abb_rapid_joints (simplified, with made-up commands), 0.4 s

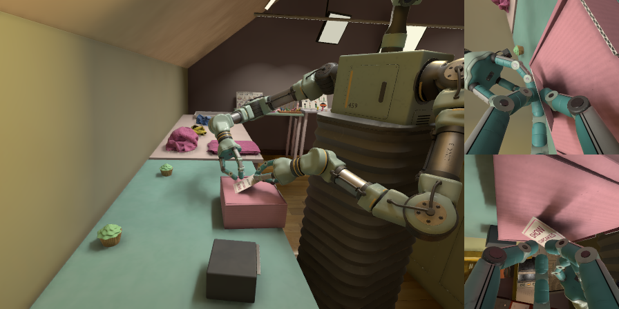R joints 42 56 -55 95 -91 75 27, 452 -206 135, -2 75 -67, -87 32 37, 11, tips 0 -14 147, 12 6 147, -12 7 147. L joints 34 18 -73 115 34 -52 65, 395 -157 139, 36 -81 -46, -64 15 -76, 0, tips 0 6 147, 7 -5 147, -5 -8 147. Torso joints 464. Base. Camera 867 525 480, -44 -84 -30, -89 45 4
T_ROB_R: MoveAbsJ [41.7,55.6,-55.1,94.7,-91.3,75.1,26.9], v10, fine, tool0;
T_ROB_R: g_MoveTo 11.2;
T_ROB_R: Set_thumb [0.0,-13.7,146.7];
T_ROB_R: Set_index [12.2,6.5,146.6];
T_ROB_R: Set_middle [-11.6,6.6,146.9];
T_ROB_L: MoveAbsJ [33.8,18.4,-72.5,115.3,34.1,-52.1,65.4], v10, fine, tool0;
T_ROB_L: g_MoveTo 0.0;
T_ROB_L: Set_thumb [0.0,5.7,147.4];
T_ROB_L: Set_index [6.7,-5.0,147.4];
T_ROB_L: Set_middle [-5.3,-7.5,146.5];
Set_torso [464.4];
Set_base [0.0,0.0,0.0];

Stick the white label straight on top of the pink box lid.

T_ROB_R: MoveAbsJ [40.9,51.6,-56.6,93.0,-93.8,72.7,28.8], v100, fine, tool0;
T_ROB_R: g_MoveTo 11.4;
T_ROB_R: Set_thumb [0.0,-13.3,145.9];
T_ROB_R: Set_index [11.6,6.3,145.9];
T_ROB_R: Set_middle [-11.9,6.8,147.0];
T_ROB_L: MoveAbsJ [32.0,18.7,-72.9,114.4,32.2,-50.1,64.2], v40, fine, tool0;
T_ROB_L: Set_thumb [0.0,-2.4,143.4];
T_ROB_L: Set_index [-2.5,1.1,142.5];
T_ROB_L: Set_middle [0.8,-0.4,142.4];
Set_base [-0.1,0.1,0.0];
